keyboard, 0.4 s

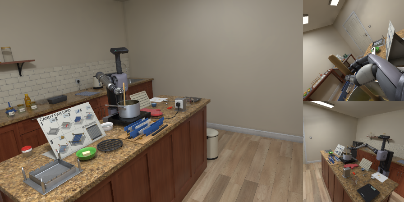R -275 360 1778, 91 5 -41, -42 4 -91, 10, tips 11 24 105, 18 45 105, 4 47 105, -9 37 46. Base. Camera 657, -2 26 97, 100 8 0

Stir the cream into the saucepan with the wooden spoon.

> d60 w44 x10
